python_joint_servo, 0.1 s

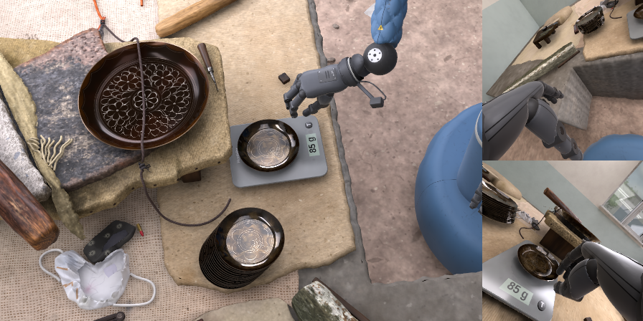R joints -20 42 -15 103 -45 -58 110, 359 -485 84, 28 -28 -92, 65 -65 39, 13, tips 17 32 124, 25 61 124, 6 61 124, -13 40 67. L joints 11 7 -72 106 -32 -88 71, 285 -43 110, -7 0 -100, -100 0 7, 96, tips 17 13 122, 29 -106 123, 6 -107 125, -18 -107 121. Torso joints 195. Camera 1073 64 1420, -34 -37 -86, -63 77 -8
right.servo_j([-0.341, 0.727, -0.270, 1.800, -0.784, -1.017, 1.925])
right.gripper.move(0.013)
right.move_thumb(0.017, 0.032, 0.124)
right.move_index(0.025, 0.061, 0.124)
right.move_middle(0.006, 0.061, 0.124)
right.move_ring(-0.013, 0.040, 0.067)
left.servo_j([0.193, 0.114, -1.261, 1.845, -0.552, -1.533, 1.232])
left.gripper.move(0.096)
left.move_thumb(0.017, 0.013, 0.122)
left.move_index(0.029, -0.106, 0.123)
left.move_middle(0.006, -0.107, 0.125)
left.move_ring(-0.018, -0.107, 0.121)
torso.move(0.195)

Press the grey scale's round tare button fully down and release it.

right.servo_j([-0.340, 0.729, -0.271, 1.798, -0.780, -1.014, 1.922])
right.move_thumb(0.017, 0.031, 0.123)
right.move_index(0.024, 0.061, 0.124)
right.move_ring(-0.013, 0.041, 0.066)
